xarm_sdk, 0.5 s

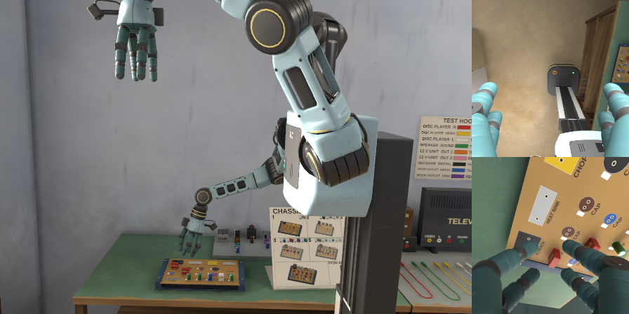R 417 -464 91, 28 13 -95, -39 92 1, 25, tips 19 -21 131, 19 21 131, -19 20 131, -19 -21 131. L 460 180 730, 0 0 -100, 0 -100 0, 112, tips 19 66 131, 19 -66 131, -19 -66 131, -19 66 131. Base. Camera 296 959 702, -4 -99 -17, -100 3 3
right.set_servo_cartesian([416.7, -464.5, 91.0, 179.2, 18.1, -157.2])
right.set_gripper_position(192)
right.move_thumb(18.5, -20.6, 131.2)
right.move_index(18.6, 20.8, 131.1)
right.move_middle(-18.6, 20.2, 131.0)
right.move_ring(-18.6, -20.6, 131.4)
left.set_servo_cartesian([460.3, 180.3, 729.9, -180.0, 0.1, 0.1])
left.set_gripper_position(850)
left.move_thumb(18.6, 66.1, 131.0)
left.move_index(18.6, -66.1, 131.0)
left.move_middle(-18.6, -66.1, 131.0)
left.move_ring(-18.6, 66.1, 131.0)
base.move(0.0, 0.0, 0.0)

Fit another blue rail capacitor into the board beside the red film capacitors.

right.set_servo_cartesian([408.5, -574.8, 92.3, 179.5, 18.9, -182.0])
right.set_gripper_position(194)
right.move_thumb(18.5, -20.8, 131.5)
right.move_index(18.6, 20.7, 131.5)
right.move_middle(-18.6, 20.1, 130.8)
right.move_ring(-18.6, -21.3, 131.2)
left.set_servo_cartesian([460.3, 180.5, 729.8, -180.0, 0.1, 0.0])
